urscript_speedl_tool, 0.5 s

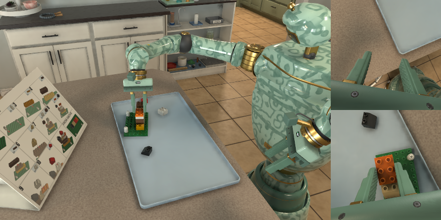R -102 600 875, 3 90 -43, -100 0 -6, 31. L 283 521 517, -55 82 16, 28 0 96, 50. Base. Camera 707, 0 57 82, 100 0 0

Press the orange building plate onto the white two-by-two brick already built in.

speedl(in_tool([-0.003, -0.001, 0.016, 0.02, -0.04, 0.01]), a=5) # right
rq_move(207) # right
speedl(in_tool([0.000, 0.000, 0.000, 0.00, 0.00, 0.00]), a=5) # left
rq_move(139) # left
set_base([0.000, 0.000, 0.000])
